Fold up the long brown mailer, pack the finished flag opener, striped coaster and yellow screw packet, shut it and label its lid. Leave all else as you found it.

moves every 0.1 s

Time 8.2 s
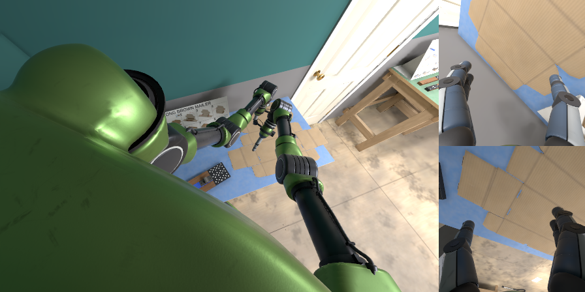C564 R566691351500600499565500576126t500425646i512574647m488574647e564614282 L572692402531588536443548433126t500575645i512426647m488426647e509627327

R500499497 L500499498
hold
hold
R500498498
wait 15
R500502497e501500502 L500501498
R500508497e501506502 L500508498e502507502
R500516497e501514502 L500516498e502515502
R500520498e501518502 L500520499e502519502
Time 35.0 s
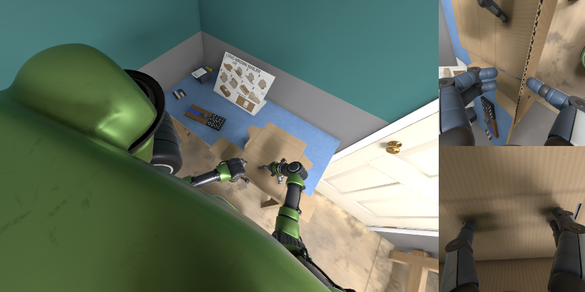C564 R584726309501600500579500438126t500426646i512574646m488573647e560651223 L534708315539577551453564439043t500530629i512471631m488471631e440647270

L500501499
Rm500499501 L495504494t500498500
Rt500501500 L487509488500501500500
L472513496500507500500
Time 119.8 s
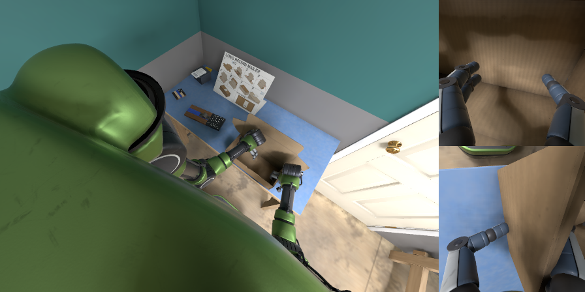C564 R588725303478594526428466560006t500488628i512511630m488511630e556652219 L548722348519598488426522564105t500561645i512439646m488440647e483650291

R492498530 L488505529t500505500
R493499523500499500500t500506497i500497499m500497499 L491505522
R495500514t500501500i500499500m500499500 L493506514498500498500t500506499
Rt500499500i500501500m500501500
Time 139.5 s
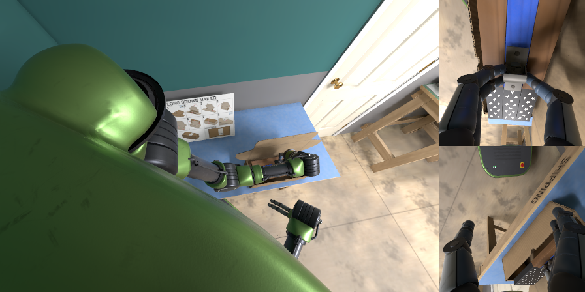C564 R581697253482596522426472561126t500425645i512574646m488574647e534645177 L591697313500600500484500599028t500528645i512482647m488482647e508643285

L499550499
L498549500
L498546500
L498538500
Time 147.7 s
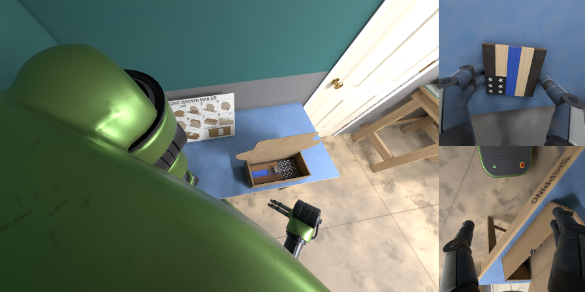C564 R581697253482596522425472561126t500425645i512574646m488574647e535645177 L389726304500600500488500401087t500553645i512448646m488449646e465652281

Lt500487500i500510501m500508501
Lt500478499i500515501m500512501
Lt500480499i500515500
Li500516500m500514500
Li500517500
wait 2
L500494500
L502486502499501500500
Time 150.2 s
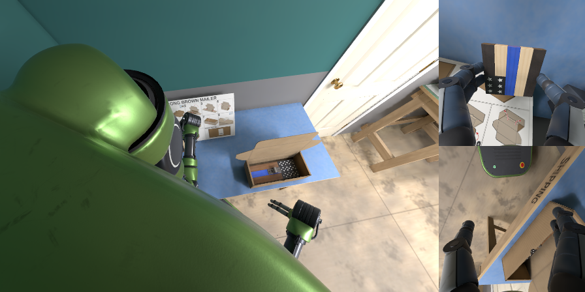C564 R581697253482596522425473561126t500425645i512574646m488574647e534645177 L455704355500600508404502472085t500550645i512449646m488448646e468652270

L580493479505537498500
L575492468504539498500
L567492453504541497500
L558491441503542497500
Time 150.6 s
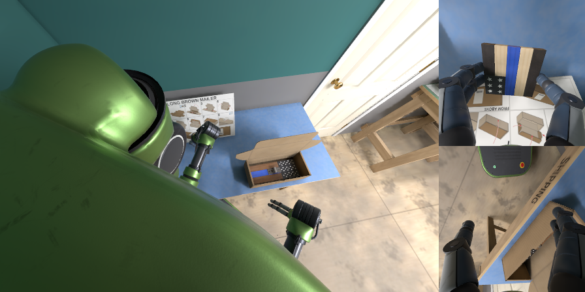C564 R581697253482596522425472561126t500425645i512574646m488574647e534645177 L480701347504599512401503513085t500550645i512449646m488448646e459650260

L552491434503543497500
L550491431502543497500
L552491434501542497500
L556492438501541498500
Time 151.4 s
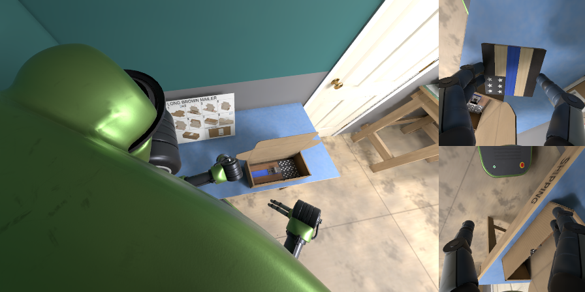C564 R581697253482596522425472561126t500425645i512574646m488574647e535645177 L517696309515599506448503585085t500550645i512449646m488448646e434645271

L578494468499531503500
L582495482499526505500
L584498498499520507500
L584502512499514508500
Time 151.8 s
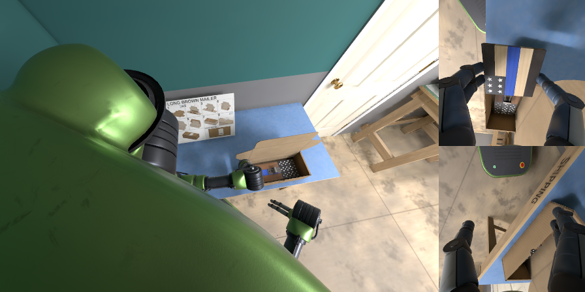C564 R581697253482596522425472561126t500425645i512574646m488574647e534645177 L541695301511599501476501597085t500550645i512449646m488448646e455651279

L580509525499509509500
L572517533499505509500
L549525527
L526531517
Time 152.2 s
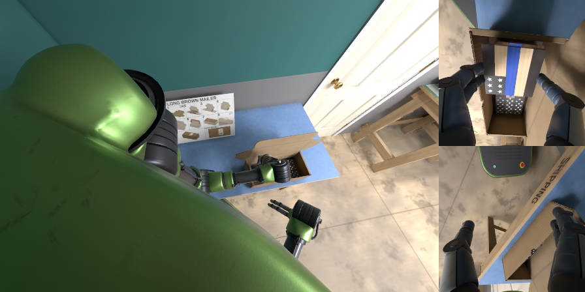C564 R581697253482596522426472561126t500425645i512574646m488574647e534645177 L564700309500600500484501599085t500550645i512449646m488448646e481651281

L508536506
L500538501
L498538500
L498537500
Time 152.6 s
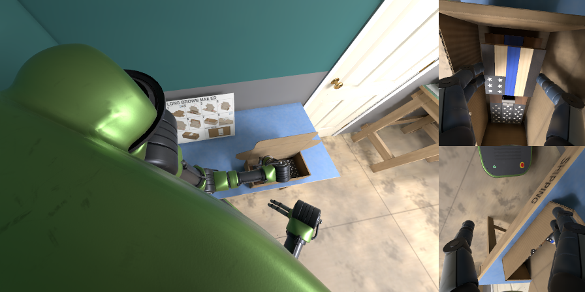C564 R581697253482596522425472561126t500425645i512574646m488574647e534645177 L567711311500600500484500599085t500550645i512449646m488448646e485651282

L499531500
L500523500t500486500i500512500m500511500
L500513499t500495500i500504500m500504500
L499506499t500501500i500499500m500499500
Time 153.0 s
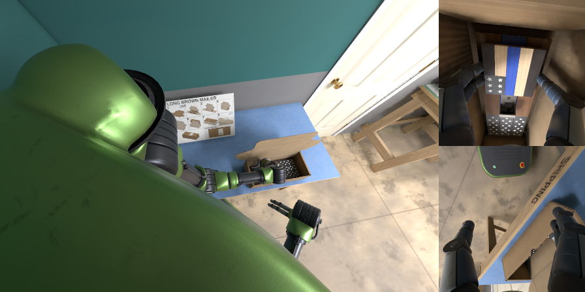C564 R581697253482596522426472561126t500425645i512574646m488574647e534645177 L567720311500600500484500599085t500551645i512448646m488448646e485651282

Lt500502500i500498500m500498500
Lt500503500i500497500m500497500
Lt500504500i500496500m500495500
Lt500506500i500494500m500494500
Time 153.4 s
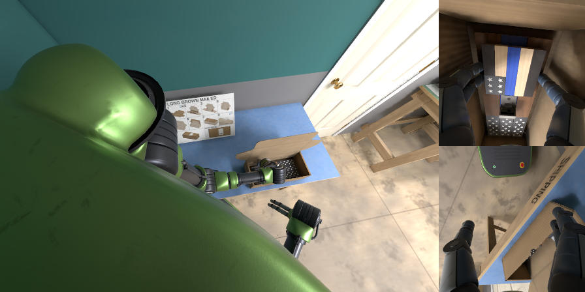C564 R581697253482596522426472561126t500425645i512574646m488574647e534645177 L567720311500600499484501599092t500554645i512446646m488445646e485651282

Lt500504500i500494500m500496500
Lm500499500
Li500499500m500501500
Li500502500
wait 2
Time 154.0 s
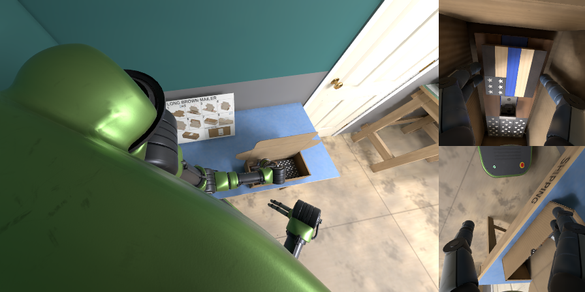C564 R581697253482596522426472561126t500425645i512574646m488574647e534645177 L567721311500600500484500599099t500558645i512442646m488442646e485651282

L499493500
L499484500
L499468500
L499453500
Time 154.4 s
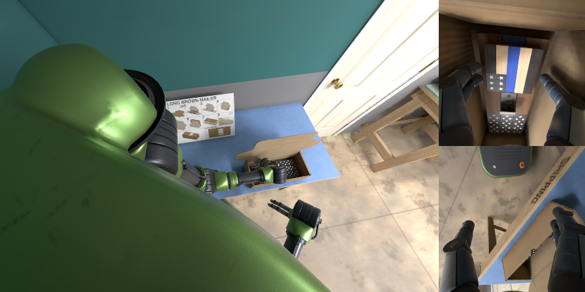C564 R581697253482596522426472561126t500425645i512574646m488574647e534645177 L567717311500600500484500599099t500558645i512443646m488442646e484651282

L496444498
L488442495t500497500i500504500m500504500
L467454485501499496500t500495501i500504501m500504501
L444468475501499491500t500497500i500503500m500503500
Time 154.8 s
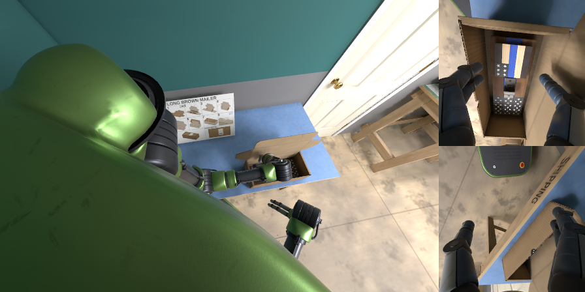C564 R581697253482596522426472561126t500425645i512574646m488574647e534645177 L564699310501600500484500599094t500556645i512445646m488445647e481651281

L424483473501496489500t500499500
L414492478500493489500
L410499493499487490500
L412504508499482492500
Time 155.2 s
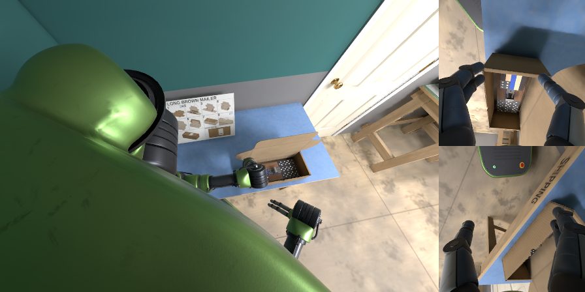C564 R581697253482596522425472561126t500425645i512574646m488574647e534645177 L540695303514599501477502597091t500555645i512447646m488446646e451651278

L417506525500477495500
L424508539500473497500
L429508550501471499500
L434508557501469500500
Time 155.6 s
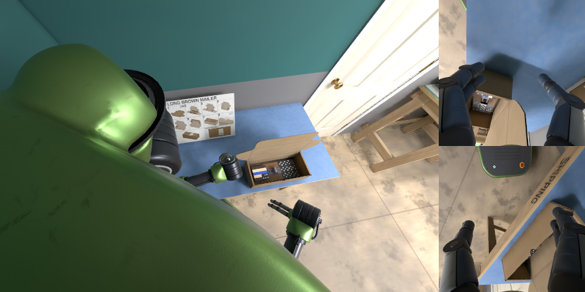C564 R581697253482596522425472561126t500425645i512574646m488574647e535645177 L515698314518598505452505588091t500555645i512447646m488446646e433644266

L439508563500469501500
L443508568499469502500
L447508572499469502500
L448508575499469503500
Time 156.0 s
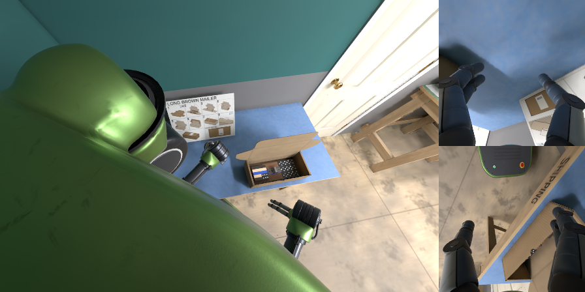C564 R581697253482596522425472561126t500425645i512574646m488574647e535645178 L497700335515598509426506567091t500555645i512447646m488446646e445645253

L445507572499469503500
L439506567498469503500
L430504555498468502500
L422503543498469502500
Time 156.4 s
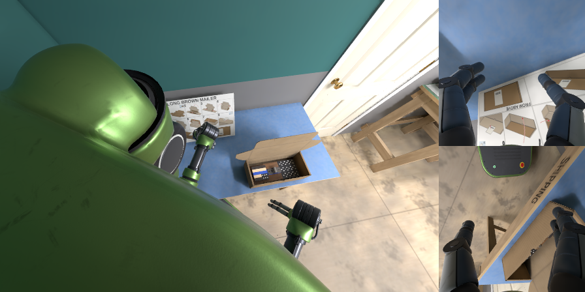C564 R581697253482596522425472561126t500425645i512574646m488574647e534645177 L478702356510599511408506538091t500555645i512447646m488446646e462650261

L416502532498469501500
L412501524498470501500
L411500516498471501500
L410499509498472501500
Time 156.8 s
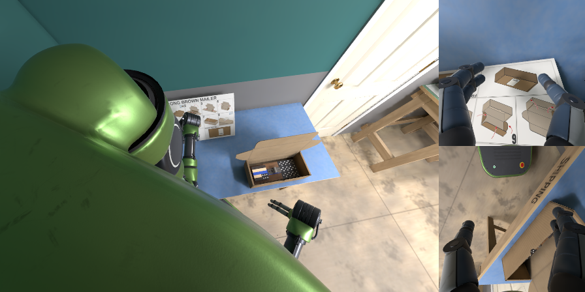C564 R581697253482596522425472561126t500425645i512574646m488574647e534645177 L452703365507599511400506506091t500555645i512447646m488446646e468652272

L411498497499475501500
L411496486500477501500
L413495476500480502500
L414494473500482502500
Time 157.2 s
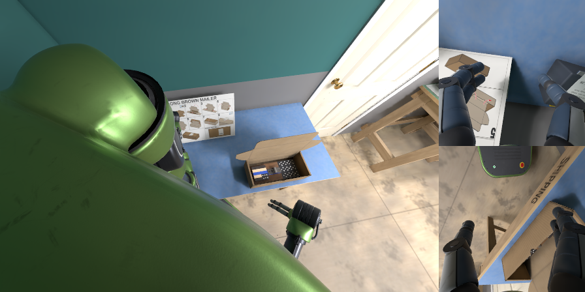C564 R581697253482596522425472561126t500425645i512574646m488574647e534645177 L424702363504599512402507480091t500555645i512447646m488446646e468652279

L414493482501485503500
L414493498502489504500
L417492519503494505500
L423492538503499505500
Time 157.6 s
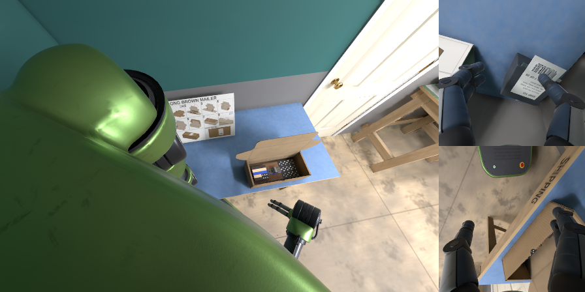C564 R581697253482596522425472561126t500425645i512574646m488574647e534645177 L397701361500599514406505466091t500555645i512447646m488446646e462652288

L432494555503503505500
L442497567503505505500
L453503572502506505500
L464508572502506504500
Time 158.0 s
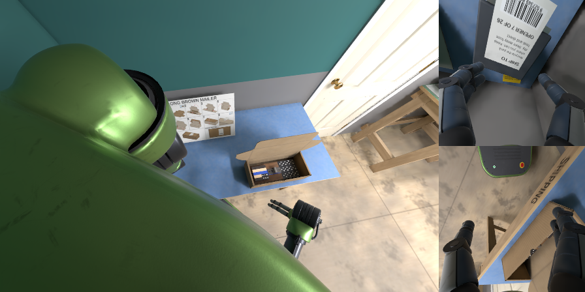C564 R581697253482596522425472561126t500425645i512574646m488574647e535645177 L378700379496598517405502470091t500555645i512447646m488446646e449646306

L475513560
L484514546
L492510528
hold
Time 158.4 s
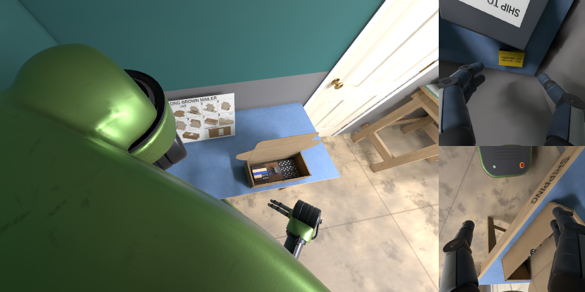C564 R582697252482596522425472561126t500425645i512574646m488574647e535645177 L371705395495598518404500473091t500555645i512447646m488446646e440638320

hold
hold
L500499499
hold
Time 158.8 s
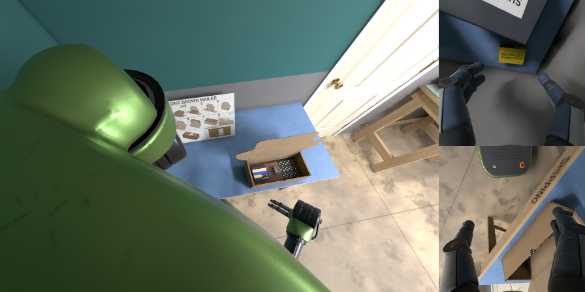C564 R581697253482596522425472561126t500425645i512574646m488574647e535645177 L371705397495598518404500473091t500555645i512447646m488446646e439637321

L500503500t500499500i500501500m500501500
L499509501
L499519502
L499528502m500501500
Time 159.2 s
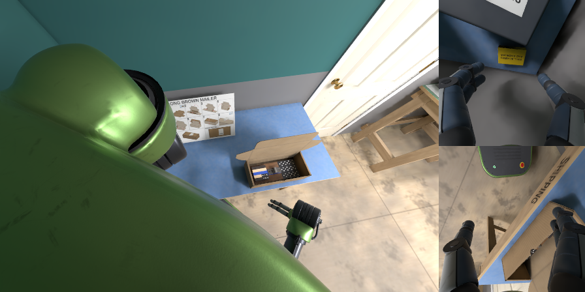C564 R581697253482596522425473561126t500425645i512574646m488574647e535645177 L370708397495598518404500473090t500554645i512447646m488447646e439636322

L499536502
L500540501
L500537500
L501530499
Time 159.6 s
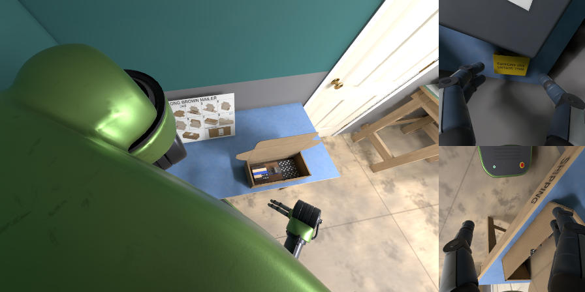C564 R581697253482596522425472561126t500425645i512574646m488574647e535645177 L370720398495598518404500473090t500554645i512447646m488447646e435632327

L501519499
hold
hold
hold
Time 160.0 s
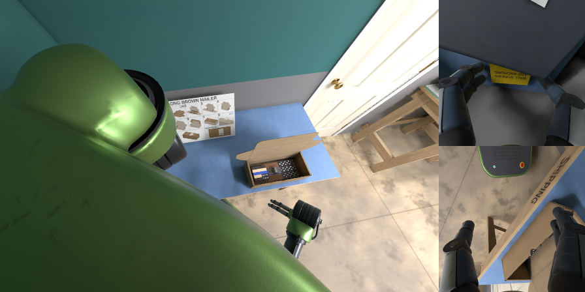C564 R582697253482596522425472561126t500425645i512574646m488574647e535645177 L370725398495598518404500473090t500554645i512447646m488447646e433629330

L500500499t500492500i500509500m500509500
Lt500488500i500513500m500513500
Lt500488500m500513500
Lt500488500i500513500m500512500
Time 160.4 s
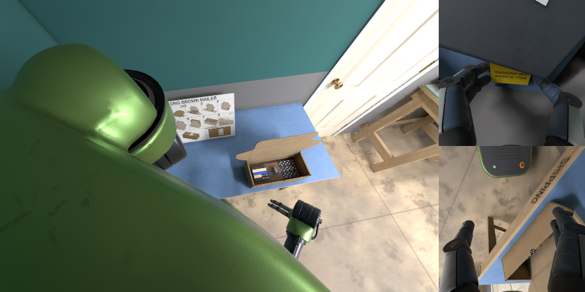C564 R581697253482596522425472561126t500425645i512574646m488574647e535645177 L370725398495598518404500473070t500543646i512455646m488458646e433629330

Lt500488500i500513500m500512500
Lt500501500i500512501m500500501
Lt500498500i500501501m500502500
Lt500492499i500504500m500506499
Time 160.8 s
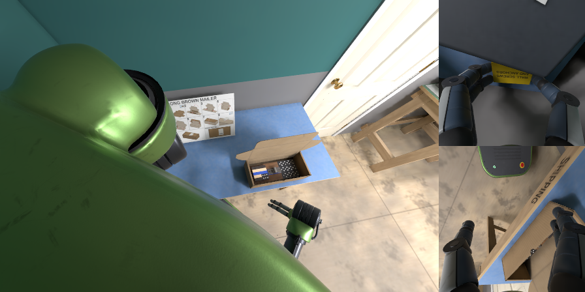C564 R581697253482596522425472561126t500425645i512574646m488574647e535645177 L370725398495598518404500473062t500541646i512461647m488462647e433629331

Lt500485497i500507499m500510498
Lt500485497i500509499m500511498
Lt500486497i500511498m500512498
Lt500487498i500511499m500513498
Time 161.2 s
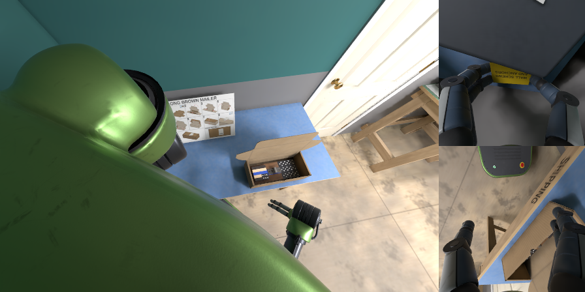C564 R581697253482596522425472561126t500425645i512574646m488574647e535645177 L370725398495598518404500473060t500537645i512461646m488461647e433628330

hold
hold
L501493498
L501485498
L500470499
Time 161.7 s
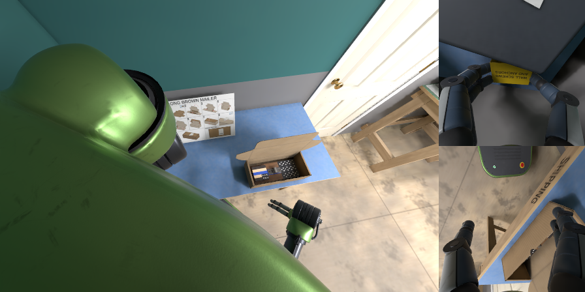C564 R582697252482596522425473561126t500425645i512574646m488574647e535645177 L370723398495598518404500473060t500538645i512461646m488461647e434630329

L500456499
L501447498
L502444494
L502448474499500503500
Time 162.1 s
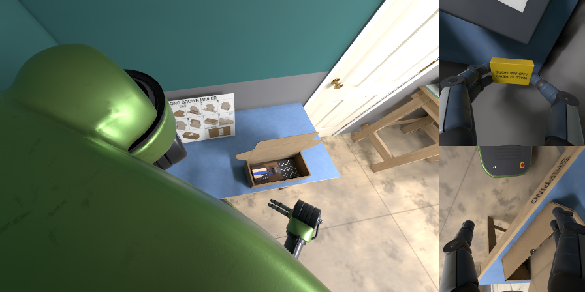C564 R581697253482596522425473561126t500425645i512574646m488574647e535645177 L370707398494598518404499473060t500538645i512461646m488461647e438636323

L504455451498498505500
L514470430498496505500
L526483421498494502500
L542496422498494499500
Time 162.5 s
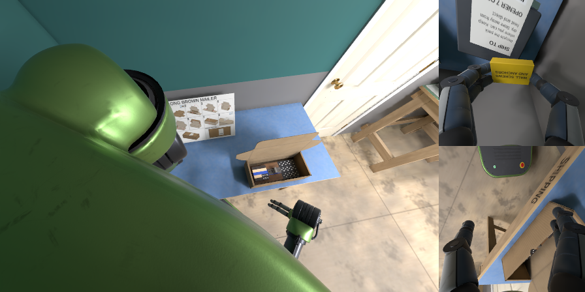C564 R582697253482596522425473561126t500425645i512574646m488574647e535645177 L375697377489598516405495470059t500538645i512461646m488461647e448645307

L553503429497495497500
L565507441497497496500
L574508455497500496500
L580508477497505497500
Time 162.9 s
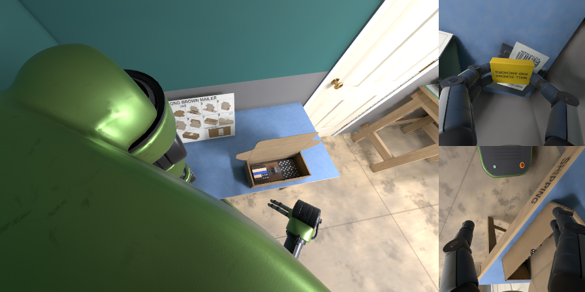C564 R581697253482596522425473561126t500425645i512574646m488574647e535645177 L394699359492599514406497467059t500538645i512461646m488461647e462652289

L584508498497510497500
L585507515498514498500
L585506524499516498500
L586505524499519498500
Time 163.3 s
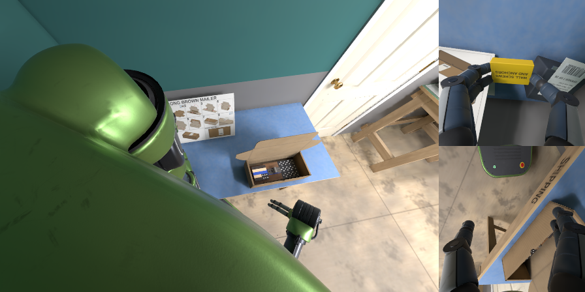C564 R581697253482596522425473561126t500425645i512574646m488574647e534645177 L421701363495599512402498481059t500538645i512461646m488461647e468652279

L588504519500521498500
L589503508501524498500
L590502497501526498500
L590500489502528498500
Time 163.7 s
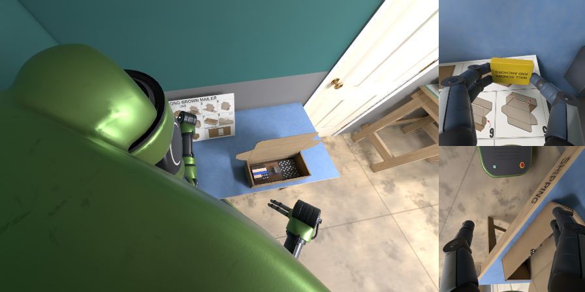C564 R581697253482596522425473561126t500425645i512574646m488574647e534645177 L449702366500599513400499506059t500538645i512461646m488461647e469652272

L589500483502529498500
L587499476502531498500
L582498467502532498500
L573497453502532498500
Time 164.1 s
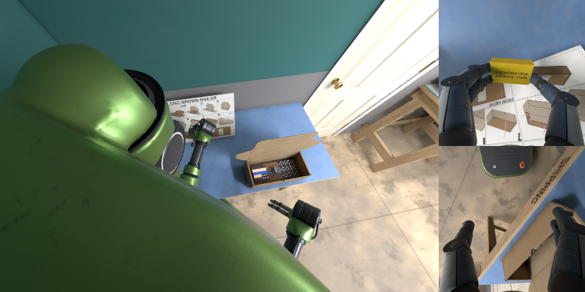C564 R581697253482596522425472561126t500425645i512574646m488574647e534645177 L476701358505599514408499539059t500538645i512461646m488461647e463651263

L564496440502532497500
L557495430501532497500
L553494426501533497500
L553493427501533497500
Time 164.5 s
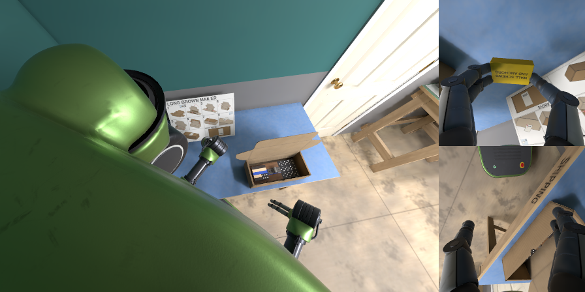C564 R581697253482596522425472561126t500425645i512574646m488574647e534645178 L495699337511598513426499568059t500538645i512461646m488461647e447646253

L554493429500532497500
L559493434499531498500
L564493438498530498500
L570493443498529498500
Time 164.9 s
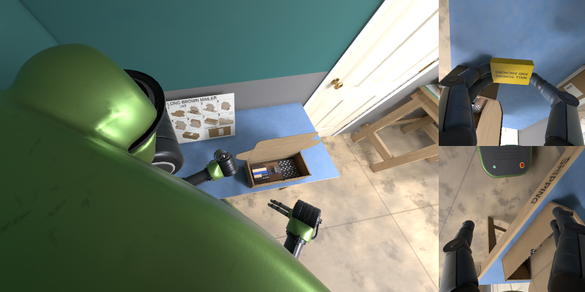C564 R581697253482596522425472561126t500425645i512574646m488574647e535645177 L514697316516598509453500588059t500538645i512461646m488461647e432644264

L574493448498528499500
L580494461498524499500
L585496474499519499500
L589497489500514499500
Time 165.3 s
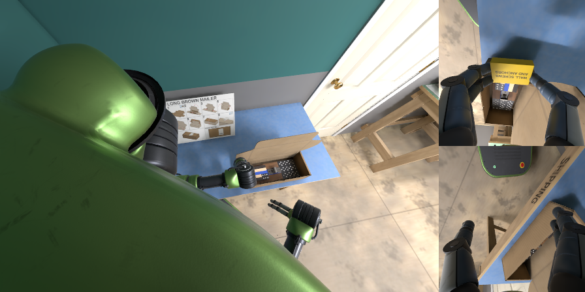C564 R581697253482596522425472561126t500425645i512574646m488574647e535645177 L538695304518598504476501597059t500538645i512461646m488461647e444649277

L591497500500510500500
L591498509500506500500
L590498514
L589499517501502499500
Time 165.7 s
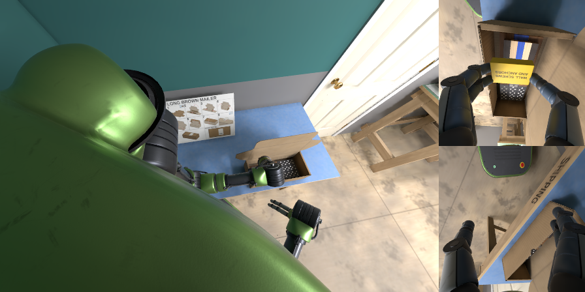C564 R581697253482596522425472561126t500425645i512574646m488574647e534645177 L567695306518598502483501599059t500538645i512461646m488461647e471652280

L588499519
L587502521
L586505523
L584510526
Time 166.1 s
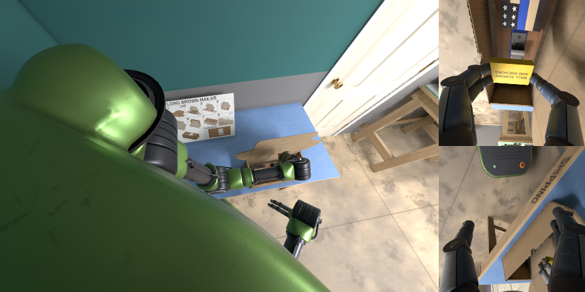C564 R581697253482596522425472561126t500425645i512574646m488574647e534645177 L595696313518598503484500599059t500538645i512461646m488461647e499647283

L579515527
L556522520
L531528511
L509533504
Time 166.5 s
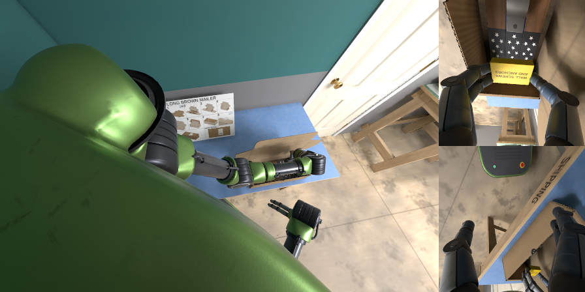C564 R581697253482596522426472561126t500425645i512574646m488574647e533645177 L612703319518598503484500599059t500538645i512461646m488461647e519636287

L500535500
L497536500
L498535500
L499529500
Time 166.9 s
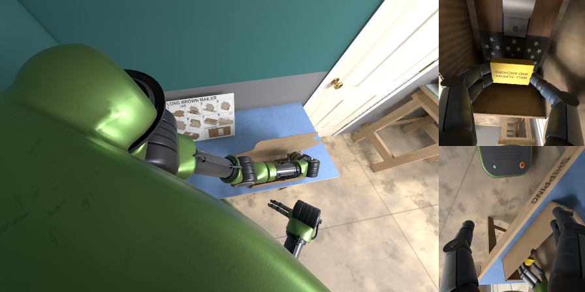C564 R581697253482596522425472561126t500425645i512574646m488574647e534645177 L613715319519598503484500599059t500538645i512461646m488461647e524634288

L499522500t500491499i500509499m500510499
L499513499t500497500i500503500m500503500
Lt500501500i500499500m500499500
Lt500502500i500498500m500498500
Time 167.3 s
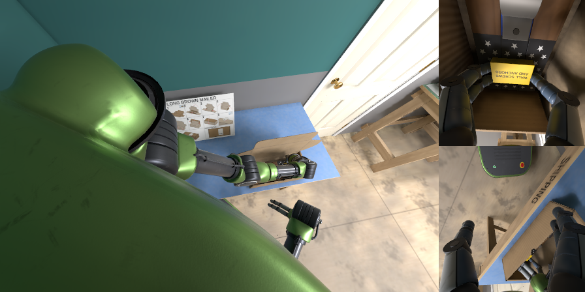C564 R581697253482596522426472561126t500425645i512574646m488574647e533645177 L613719319519598503484500599063t500540645i512460647m488460647e526632288

Lt500503500i500497500m500497500
Lt500503500i500496500m500496500
Lt500510500i500491500m500491500
hold
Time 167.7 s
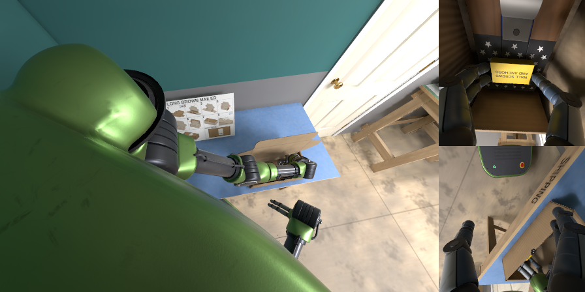C564 R581697253482596522426472561126t500425645i512574646m488574647e534645177 L613719319519598503484500599076t500546645i512454647m488454647e526632288

Lm500495500
Lt500502500i500496500
Li500498500
Li500499500
Li500501500
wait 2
Rt500508500i500491500m500491500 L499492500i500501500
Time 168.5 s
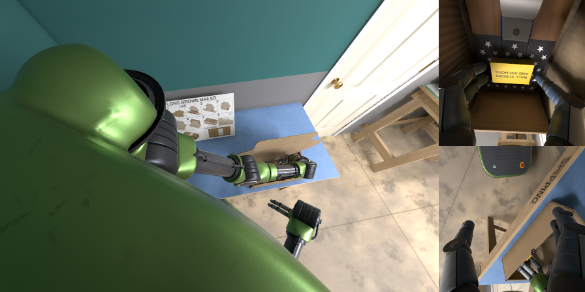C564 R581697253482596522426472561126t500425646i512574647m488574647e534645177 L613719319519598503484500599083t500550645i512450647m488451647e526632288

Rt500512500i500488500m500488500 L499483500
Rt500511500i500489500m500489500 L499467500
Rt500511500i500489500m500489500 L497453500
Rt500511500i500489500m500489500 L494442498
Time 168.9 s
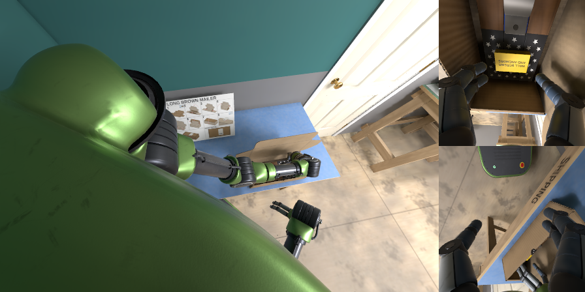C564 R581697253482596522426472561101t500440646i512558647m488558647e534645177 L613709319519598503484500599083t500550645i512450647m488451647e522634287

R499499500t500501500i500499500m500500499 L486440496t500497500i500504500m500503500
R503496504501497499500t500505500i500496500m500496500 L467448490t500496500i500503500m500502500
R509491508502493498500t500502500i500498500m500498500 L446459485500501500500i500503500m500503500
R517485515504487496500t500504500 L429467481500502500500t500495500i500505500m500505500
